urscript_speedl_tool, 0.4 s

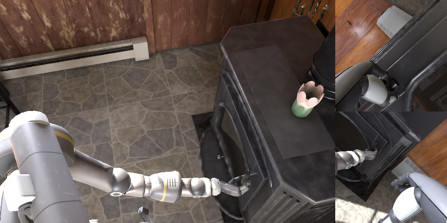R 14 973 180, 0 100 0, 98 0 21, 81, tips 13 -10 103, 18 89 104, 3 90 105, -11 90 102, -24 88 86. L 279 1136 425, 77 0 64, -64 0 77, 4, tips 13 -30 105, 18 -48 106, 4 -45 105, -10 -46 103, -23 -55 92. Camera 1738, -2 84 55, 100 2 0

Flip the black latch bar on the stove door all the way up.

speedl(in_tool([0.000, 0.000, 0.000, 0.00, 0.00, 0.00]), a=5) # right
rq_move(0) # right
set_thumb([0.000, 0.000, 0.000]) # right
set_index([0.000, 0.000, 0.000]) # right
set_middle([0.000, 0.000, 0.000]) # right
set_ring([0.000, 0.000, 0.000]) # right
set_little([0.000, 0.000, 0.000]) # right
speedl(in_tool([0.001, -0.021, -0.001, 0.00, 0.16, -0.31]), a=5) # left
rq_move(255) # left
set_thumb([0.002, -0.031, -0.012]) # left
set_index([-0.002, 0.017, -0.007]) # left
set_middle([0.000, 0.009, -0.005]) # left
set_ring([0.000, 0.007, -0.002]) # left
set_little([-0.001, 0.004, 0.000]) # left
